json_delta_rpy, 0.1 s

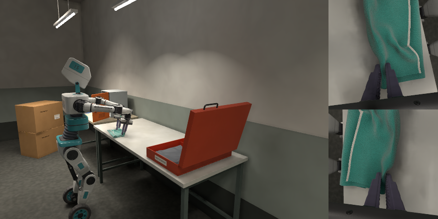R 484 -100 823, -23 15 -96, 97 -6 -24, 11. L 494 93 825, -25 -12 -96, -97 7 24, 12. Base. Camera -321 -2170 1512, 53 83 -19, 84 -54 1

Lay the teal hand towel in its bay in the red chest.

{"right": {"position": {"x": -0.3, "y": -0.4, "z": 1.0}, "grip": 0.05}, "left": {"position": {"x": 0.0, "y": 0.5, "z": 1.1}, "rotation": {"roll": -0.1, "pitch": -0.2, "yaw": 0.0}, "grip": 0.05}}
